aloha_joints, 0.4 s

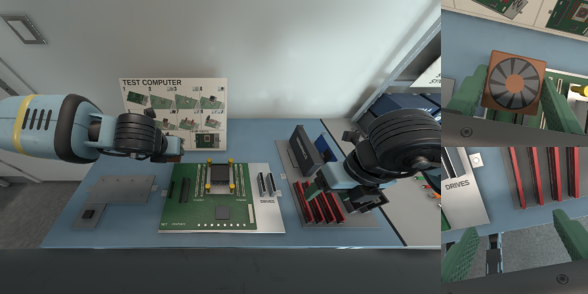R joints 109 69 -81 141 -89 94 -109, 327 -271 158, 0 0 -100, 1 -100 0, 84. L joints 125 43 -109 126 -121 73 -91, 488 165 131, 48 -2 -88, -2 -100 1, 59. Torso joints 426. Base. Head 0 50. Camera 181 0 525, 64 0 -77, 0 -100 0
[2.174, 0.756, -1.907, 2.208, -2.115, 1.270, -1.582, 0.54, 1.894, 1.209, -1.408, 2.469, -1.547, 1.644, -1.896, 0.76, 0.426, 0.000, 0.000, 0.000, 0.000, 0.875]

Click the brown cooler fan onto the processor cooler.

[2.156, 0.456, -1.845, 2.162, -2.072, 1.396, -1.357, 0.44, 1.892, 1.209, -1.409, 2.469, -1.549, 1.642, -1.896, 0.76, 0.427, 0.000, 0.000, 0.000, 0.002, 0.874]
